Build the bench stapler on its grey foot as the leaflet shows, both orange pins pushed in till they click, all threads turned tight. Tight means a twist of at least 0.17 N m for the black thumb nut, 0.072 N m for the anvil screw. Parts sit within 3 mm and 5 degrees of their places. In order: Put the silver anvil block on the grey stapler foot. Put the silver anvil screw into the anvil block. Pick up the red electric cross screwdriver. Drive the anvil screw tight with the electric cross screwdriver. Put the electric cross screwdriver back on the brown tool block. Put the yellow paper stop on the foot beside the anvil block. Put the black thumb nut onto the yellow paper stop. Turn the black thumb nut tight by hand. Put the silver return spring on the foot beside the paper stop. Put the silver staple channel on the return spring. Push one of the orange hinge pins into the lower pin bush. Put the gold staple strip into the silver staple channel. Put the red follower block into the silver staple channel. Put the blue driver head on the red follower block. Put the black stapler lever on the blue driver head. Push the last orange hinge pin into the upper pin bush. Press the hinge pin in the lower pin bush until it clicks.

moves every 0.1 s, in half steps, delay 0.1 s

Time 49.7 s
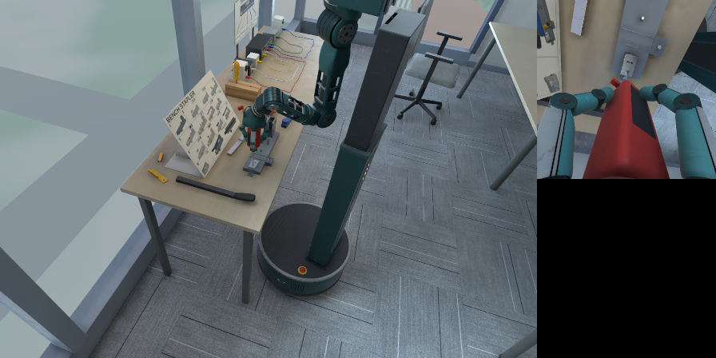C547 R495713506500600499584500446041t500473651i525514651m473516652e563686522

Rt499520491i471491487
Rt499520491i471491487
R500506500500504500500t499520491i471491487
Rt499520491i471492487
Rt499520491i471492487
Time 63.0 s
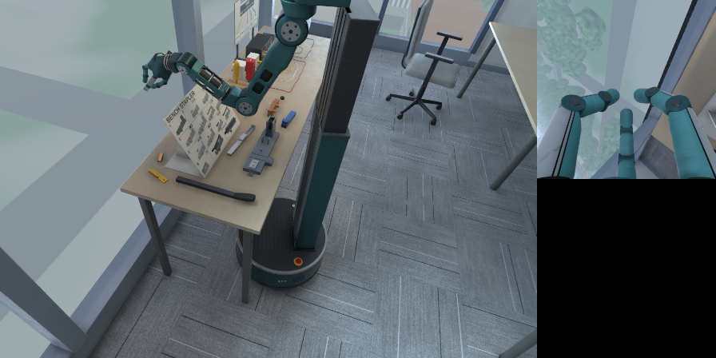C547 R383683550438577512562558447023t500480653i517510653m482510652e488678525

R476544404492492498500
R478548404498492490500
R478550406502494484500
R480554408506496480500
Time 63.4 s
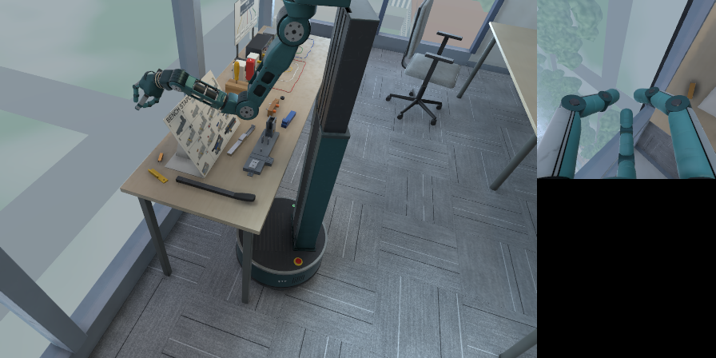C547 R378693529441580506567554449023t500480653i517510653m482510652e488678519

R482558410508496476500
R486562412511496472500
R490564414511494470500
R498568414511492468500
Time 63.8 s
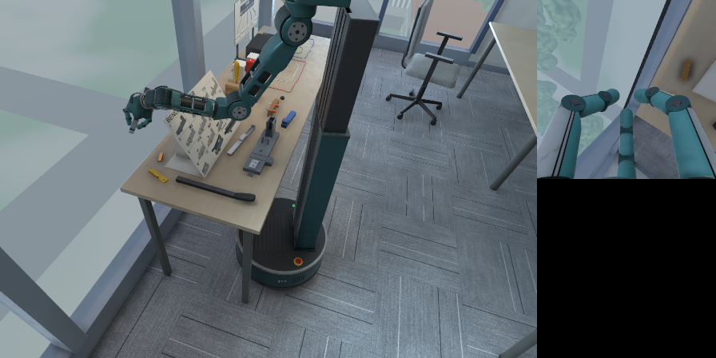C547 R375707509457589511578543454023t500480653i517510653m482510652e479673510

R506572420509488464500
R521576432505482462500
R537580445499478462500
R553582463491474466500
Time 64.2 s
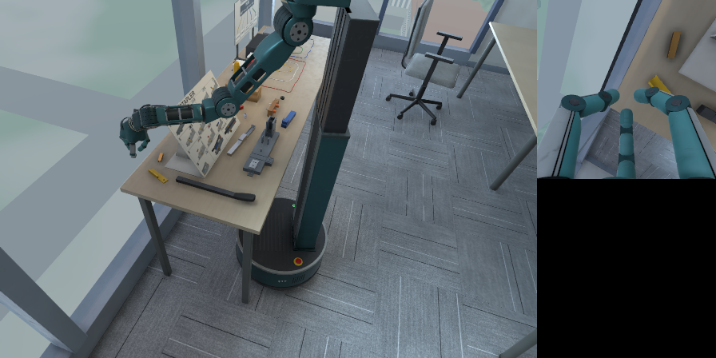C547 R379724493481597513591522466023t500480653i517510653m482510652e469664501

R560578483485472472500
R554572497484476480500
R538558503488484488500
R518532502492492496500
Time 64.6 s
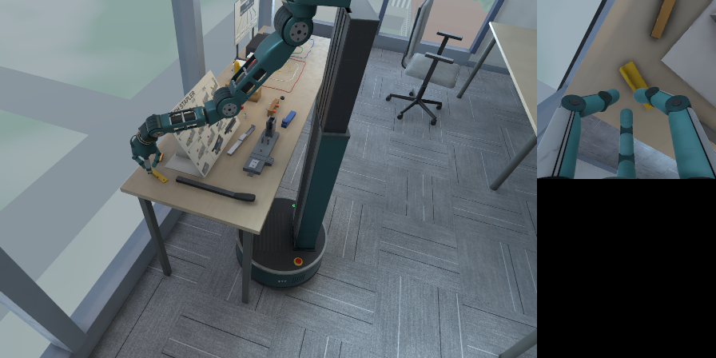C547 R391740489499600502598502482024t500480653i517510653m482510652e470666502

R504510500
hold
hold
R502512500
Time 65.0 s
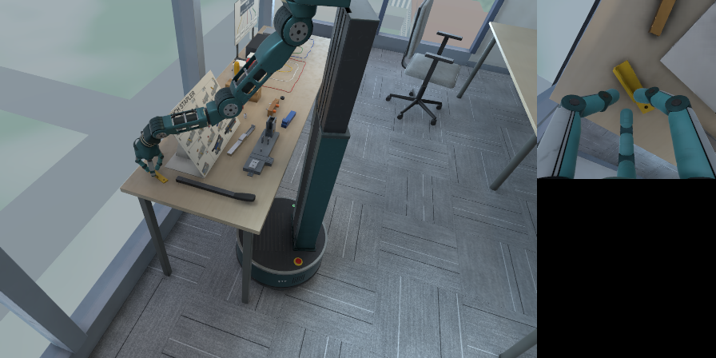C547 R392743489500600500599500484024t500480653i517510653m482510652e471667504

R502524502500500498500
R498528500
R498524500
R500514500
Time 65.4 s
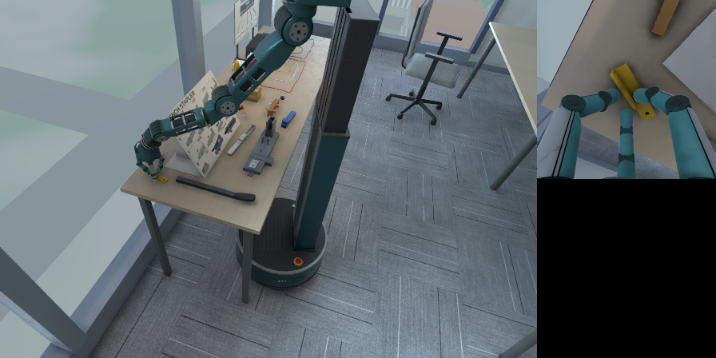C547 R392748489501600500599499484024t500480653i517510653m482510652e468665503

hold
R502502500
Rt500503500i498499500m502499500
Rt500505500i496498500m504498500
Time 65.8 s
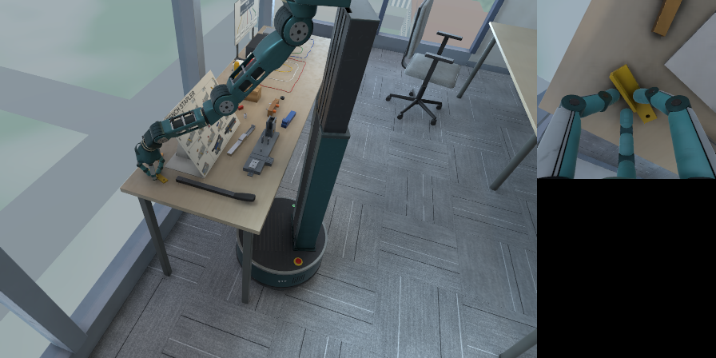C547 R392749489500600500599500484023t500480653i517510652m482510652e467664503

Rt500506500
Rt500506500i496498500m504497500
Rt500506500i501500500m504497500
Rt500507499m505497500
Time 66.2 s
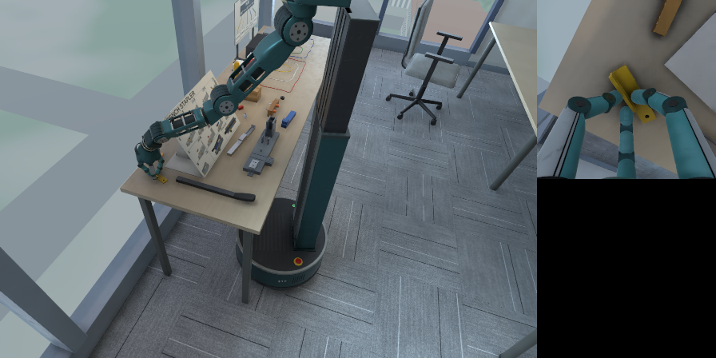C547 R392749489500600500599500484015t500486653i514508653m486508653e467664503

Rt500507499m500500499
Rt500507499m499501500
Rt500503498i498499499m503498498
Rt500506496i492496497m509495496
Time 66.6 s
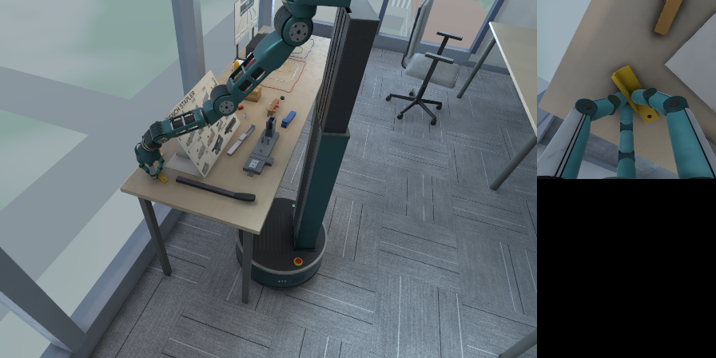C547 R392749489500600500599500484009t500492653i515508652m488507652e467664503

Rt500509495i487493494m515492493
Rt500508496
Rt500506497i492496496m507496496
R500492500m507496496
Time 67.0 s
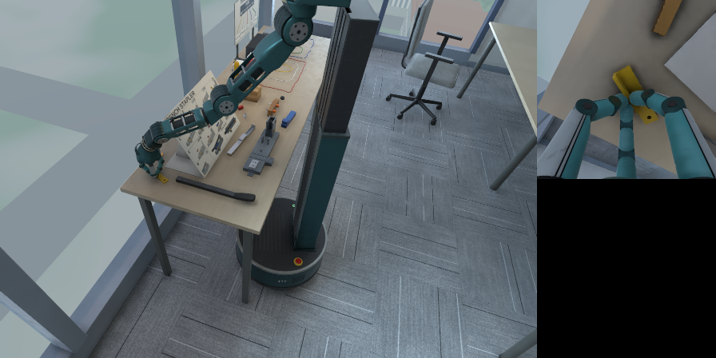C547 R393749489500600500599500484002t500494652i512507651m493504651e467664503

R500486500
R500484500
R500484500
R500490500
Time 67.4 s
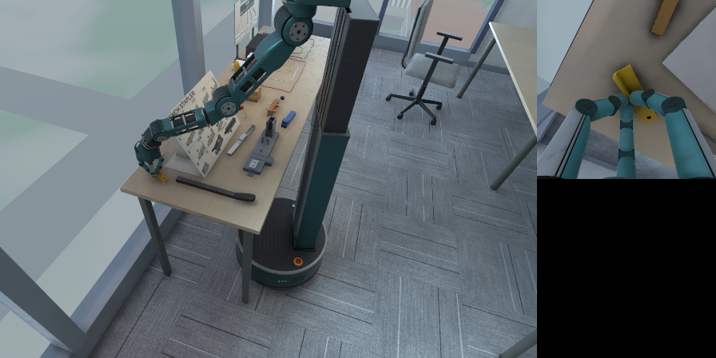C547 R393746489500600500599500484003t500493652i512507651m493504651e469665503

hold
hold
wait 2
R506486480502496504500
R515472456504494508500
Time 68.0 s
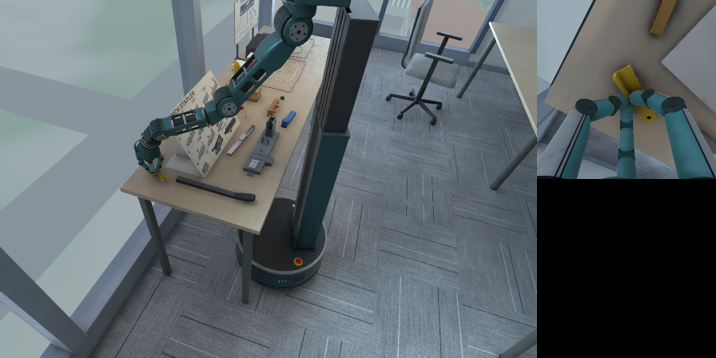C547 R393745489500600500599500485003t500493652i512507651m493504651e470666503

R529466435502496512500
R542464421496498514500
R555456425488504516500i492495496m508495496
R565450437482506518500t500508496i490494495m509495495
